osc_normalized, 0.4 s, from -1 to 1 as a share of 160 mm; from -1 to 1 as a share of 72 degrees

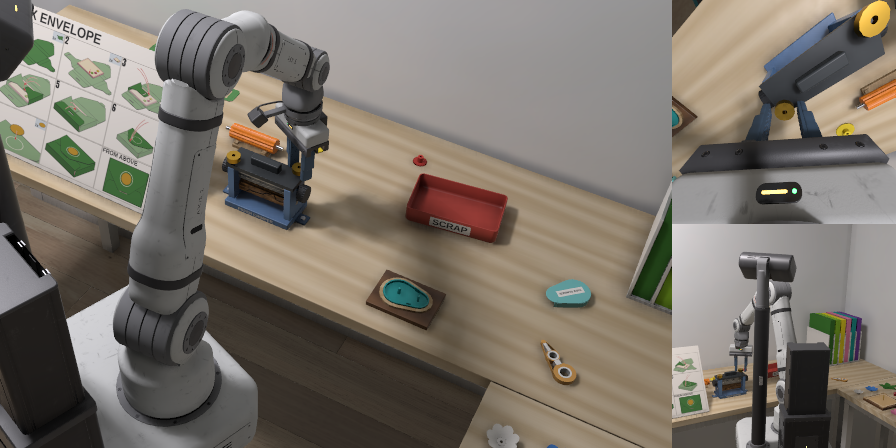R 479 178 116, 0 1 -100, 15 99 1, 35. Base. Camera -348 -748 1205, 50 50 -70, 74 -67 6

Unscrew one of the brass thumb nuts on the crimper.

[0.000, 0.002, 0.001, -0.001, 0.000, -0.637, 0.37, 0.000, 0.000, 0.000]
